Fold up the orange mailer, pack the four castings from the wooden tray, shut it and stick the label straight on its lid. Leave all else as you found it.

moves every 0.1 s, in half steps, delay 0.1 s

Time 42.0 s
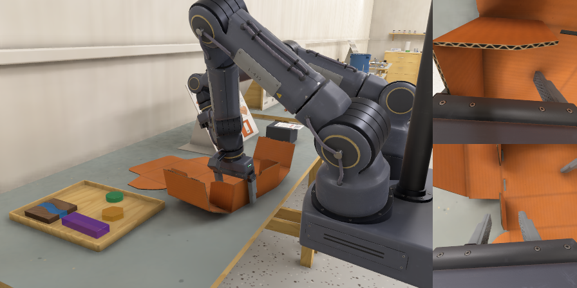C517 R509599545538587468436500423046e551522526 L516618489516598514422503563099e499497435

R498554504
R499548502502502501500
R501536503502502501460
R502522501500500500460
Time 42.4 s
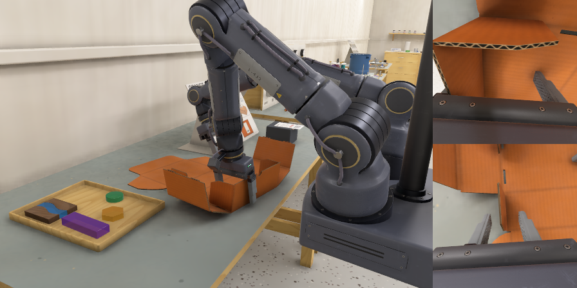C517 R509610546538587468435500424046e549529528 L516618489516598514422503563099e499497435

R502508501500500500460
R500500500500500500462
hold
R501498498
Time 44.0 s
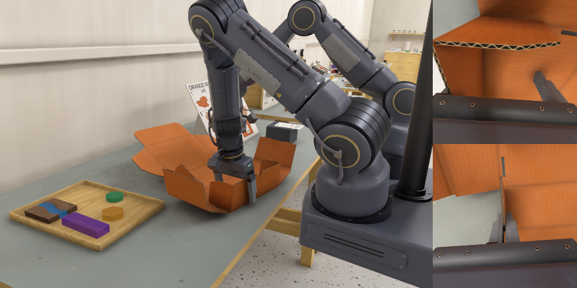C517 R513606543494600505435500424003e563491510 L516618489516598514422503563100e499497435

R528490474535498542500
R528496474535498542500
R528500474535498542500
R528506474534498539500
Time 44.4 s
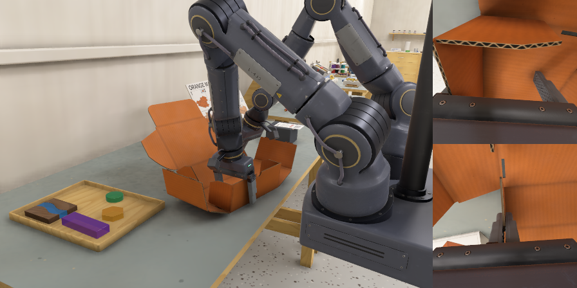C517 R519603538459585534435499424003e567484492 L516618489516598514422503563099e499498435

R527510475533500538500
R524512478530500534500
R520514481527500531500
R516514485524500525500
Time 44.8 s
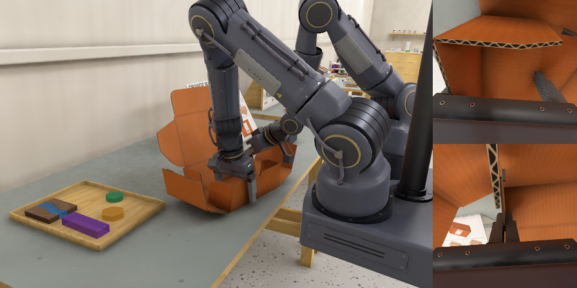C517 R523603534440563550435499424002e559492482 L516618489516598514422503563099e499498435

R511512490517500519500
R507510495510500511500
hold
hold
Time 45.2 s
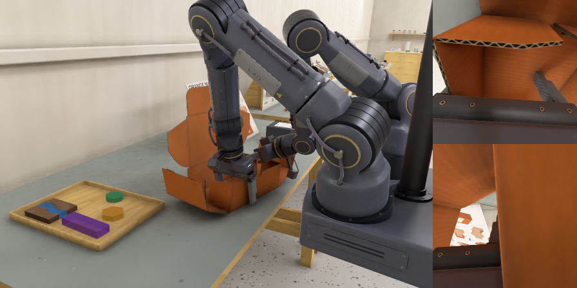C517 R526604532433547557435500424002e551504474 L516618489516598514422503563100e499498435

hold
L503476499
L503438499
L503394499
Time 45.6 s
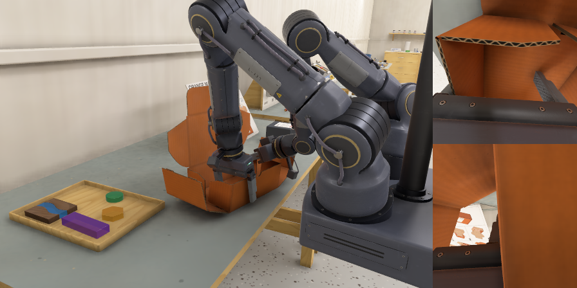C517 R526604532433547557435499424003e551504474 L516613488517598513422505563100e500495432

L500372496497494496460
L483386485498474495460
R504510497 L467414477499450493460
L455444469498436490500
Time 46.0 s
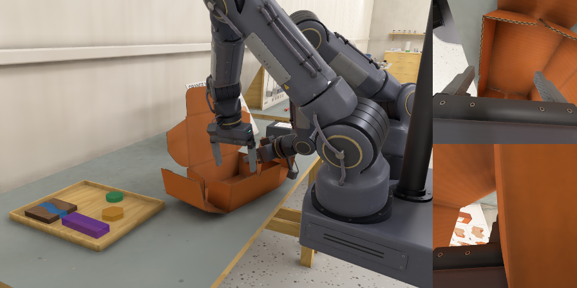C517 R526604532432546558435500424002e551504474 L512591486517597516413508548089e507484417

L451462468498432490460
L449472467498432490460
L449472467500430491460
L449472467500432491460
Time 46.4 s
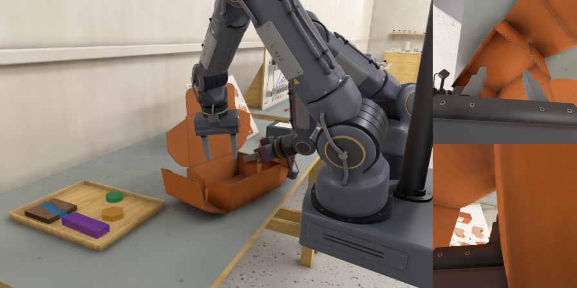C517 R526604532432546557435500424002e551504474 L502584479515596523401514502059e513479408

L449472467498430490460
L449472467498432490460
L448474466500432491469
L438480459501432489500
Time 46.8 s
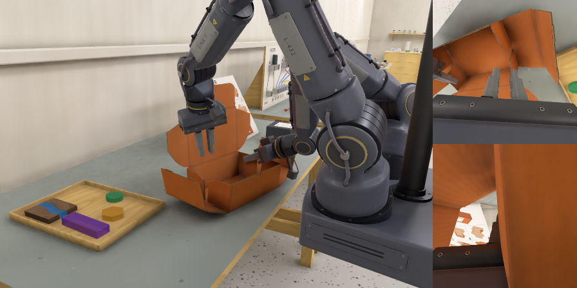C517 R526604532432546557435500424002e551504474 L492580473510596527410520461009e517477403

L429490454503436490500
L413514447509452491500
L404540442516470494500
L404562440520484496500
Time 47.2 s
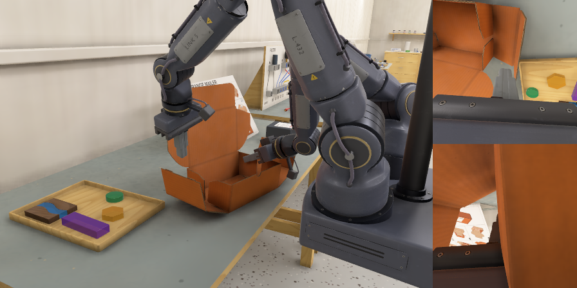C517 R526604532432546557435500424002e551504474 L476580463504594535434529430000e518476399

L416574448521492499500
L448588470515498501500
L479596492513498502500
L503590508509498500500
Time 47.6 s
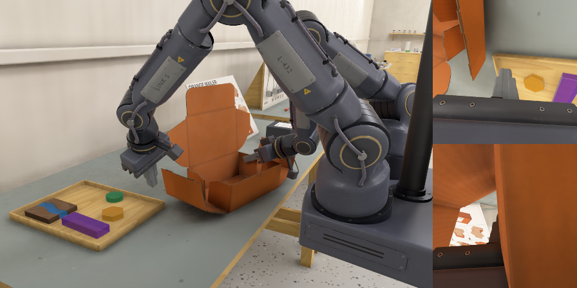C517 R526604532432546557435500424002e551504474 L461599455504588547439539432000e502491392

L509576509506498501500
L508546506
hold
hold
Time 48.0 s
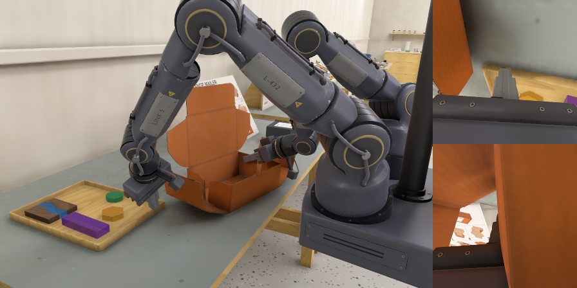C517 R526604532432546557435500424002e551504474 L462610456503587550439541432000e496498391

hold
L523520516506496505500
L542540533513494511500
L551536547514494511500
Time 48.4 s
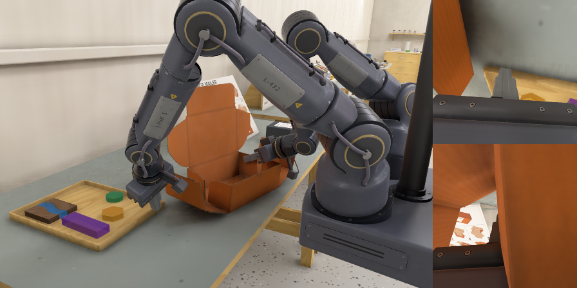C517 R526604532432546557435500424002e551504474 L465612457500585552439542432000e495499391

L539512548509494509520
L527488540
L515468529502500501540
L507454519498502499540
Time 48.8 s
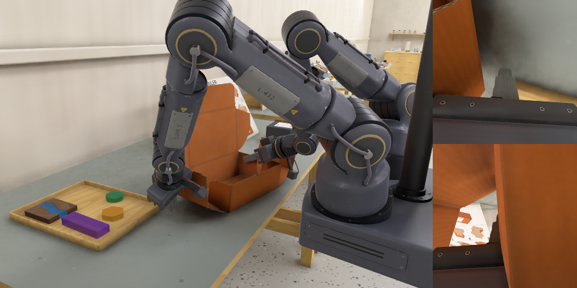C517 R526604532432546557435500424002e551504474 L471614466494582557439542433004e492503390

L510446516495504496540
L519446520494506490538
L527452522492508485530
L538458532491508482500
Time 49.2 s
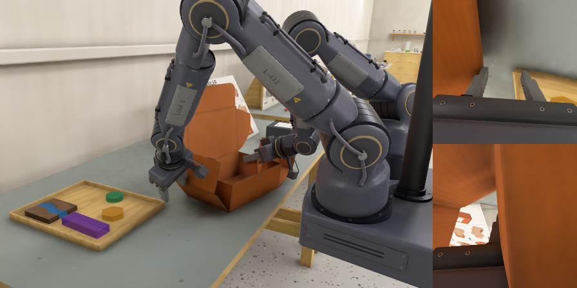C517 R526604532432546557435499424002e551504474 L474604470500584554439543433061e498494395

L546462538492508485500
L553474546492510485500
L558484550489510486500
L554498548488506492500
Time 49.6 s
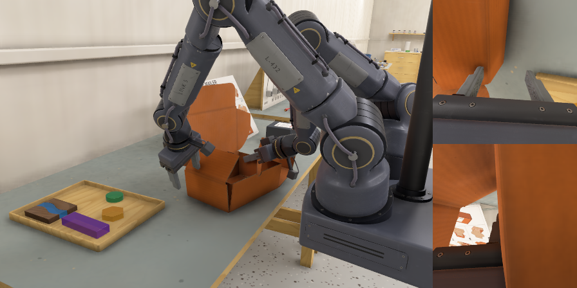C517 R526604532432546557435500424002e551504474 L483598478513587548440546434070e502488404

L549502546488504501500
L537510538486502511500
L532514531481500517495
L524522523477500520500
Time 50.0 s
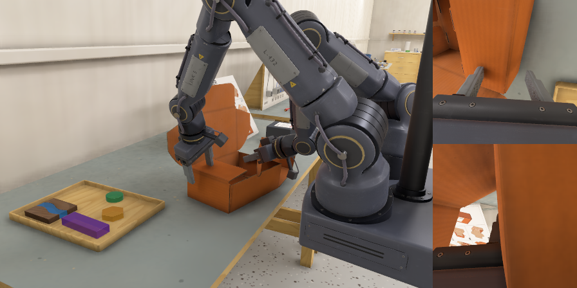C517 R526604532432546557435500424002e551504474 L492599487511592537437535431070e507484420

L518528518475500524485
L505532507478500527500
L498528499481498531487
L492526494484498532500
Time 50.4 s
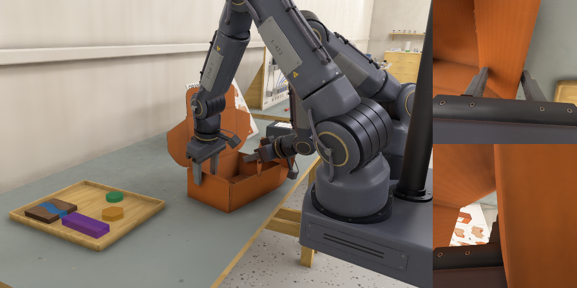C517 R526604532432546557435500424002e551504474 L493605489496597524433515427050e515482435

L492522498490500531500
L494516499495500520500e536508544
Le503506508
L499500497e482502487
